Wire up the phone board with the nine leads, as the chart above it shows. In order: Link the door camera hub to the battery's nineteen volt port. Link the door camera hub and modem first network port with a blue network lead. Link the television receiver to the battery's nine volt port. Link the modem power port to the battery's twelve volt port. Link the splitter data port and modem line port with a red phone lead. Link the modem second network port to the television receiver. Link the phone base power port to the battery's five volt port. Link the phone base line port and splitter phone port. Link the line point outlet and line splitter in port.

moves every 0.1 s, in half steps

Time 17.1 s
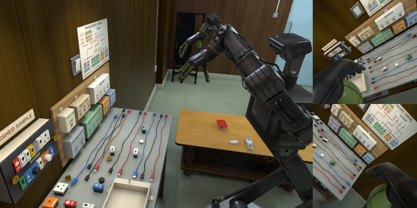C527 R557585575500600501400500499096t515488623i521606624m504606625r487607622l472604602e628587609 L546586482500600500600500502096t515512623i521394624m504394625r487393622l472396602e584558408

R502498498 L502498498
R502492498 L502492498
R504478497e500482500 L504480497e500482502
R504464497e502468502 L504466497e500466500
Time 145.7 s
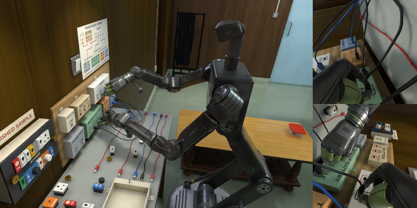C527 R433638549415551514480494402002t514534625i517557626m506545563r490543556l478541551e537642598 L431677528413547516483502401002t515465624i516441626m507455565r490458557l478459552e528661454

Lt501488497i502511496
Lt501487496i502513495
Lt500489496i501511496m500500499l501500499
Lt500487496i501512496
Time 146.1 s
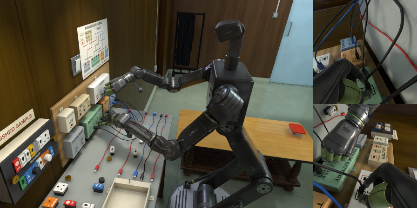C527 R433638549415551514480494402002t514534625i517557626m506545563r490543556l478541551e537642598 L431677528413547516483502401002t515465624i516441625m507455563r490457557l478458551e528661454

Li502513495
Lt501486495
hold
Lt501490497i501509497r500499499
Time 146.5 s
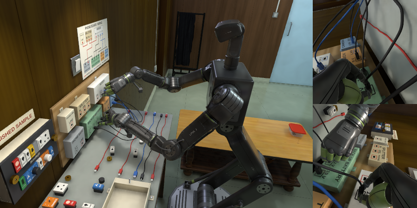C527 R433638549415551514480494402002t514534625i517557626m506545563r490543556l478541551e537642598 L431677528413547516483502401001t515465624i517441625m507455563r490457556l478458551e528661454

Lt501494498i500506498
Lm499500501r500500501l500500501
hold
Lm500500502
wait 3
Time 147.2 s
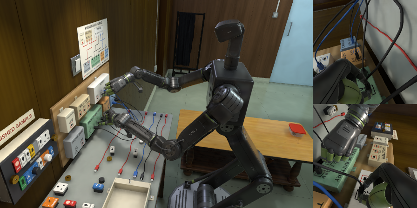C527 R433638549415551514480494402002t514534625i517557626m506545563r490543556l478541551e537642598 L431677528413547516483502401002t515465624i516441625m507455565r490457557l478458552e528661454

hold
Rt502519494i502483494
hold
hold
hold
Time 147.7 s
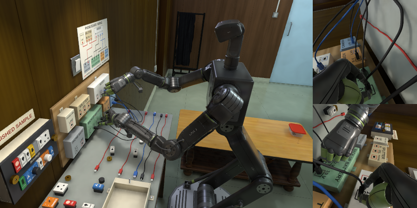C527 R433638549415551514480494402002t514535625i516558627m506545563r490543556l478541551e537642598 L431677528413547516483502401002t515465624i516441625m507455565r490457557l478458552e528661454

hold
hold
hold
hold
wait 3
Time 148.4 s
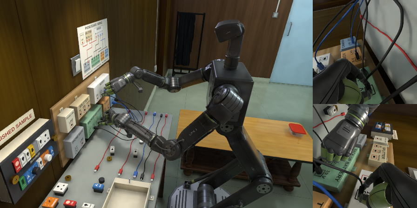C527 R433638549415551514480494402002t514535625i516558627m506545563r490543556l478541551e537642598 L431677528413547516483502401002t515465624i516441625m507455565r490457557l478458552e528661454

hold
hold
R499498503499500503500 L502500499501500504500
R497498503499500504500t502527489i505473488r500499500 L502502499502500506500t501489497i501510497r500501501l501501501
R497500503t504537482i507464481 L497502499500500506500t501484495i502515494r500501500l501500500
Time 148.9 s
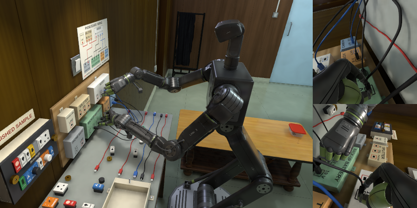C527 R433638549414550514480493402001t514535625i516558627m506545563r490543556l478541551e538642598 L431677528412544516483502401002t515465624i516441625m507455565r490458558l478459552e528661454

R493500504t504537481i507463480 L495500497499502504500m500500499r500500499
R489502506501500502500t505537481 L491500499501502502500t501483494i503517493m500500498l500499499
R487502506501498502500r500501499 L487500498501502502500t502479492i504520492
R486502509 L483500499501504502500t502476490i504523490
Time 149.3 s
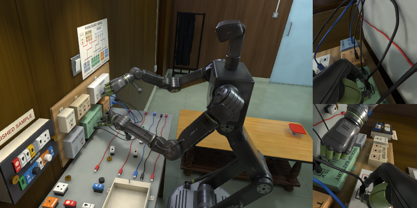C527 R432639549414549513481493402000t510538624i517558627m506545563r490543556l478541551e538642598 L430677528411543518481502402001t515464624i518441625m507455563r490457557l478458551e527660454

R484502509500498500500t509535482 L480500498t503473489i504526488r500499499
R482502510500498500500t512534483 L480502498500502500500t503471487i502529485
R480504511501498502500t516533484i506464480 L478502499500502500500t505469485i504532482
hold
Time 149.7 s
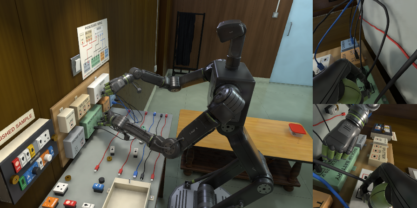C527 R431639550414549511484493402000t505539622i518556626m506545563r490543556l478541551e537641598 L429677528412543520479502402000t515463623i517441625m507455563r490457556l478458551e526659454

Rt519533483 Li505532483
R480502511
Rt514533484i506464479
hold
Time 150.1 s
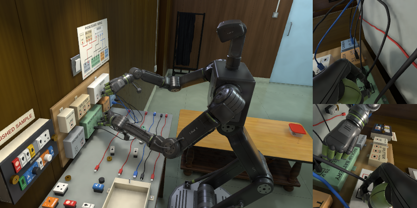C527 R431639550414549511484493402000t505539622i518556626m506545563r490543556l478541551e537641598 L429677528412543520479502402000t515463623i517441625m507455563r490457556l478458551e525659454

hold
hold
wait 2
R484502508t514530487i505467482 L485502499t504473488i505530485l500500499
R487500506t513525490i504472486 L489500497t504478491i504526488
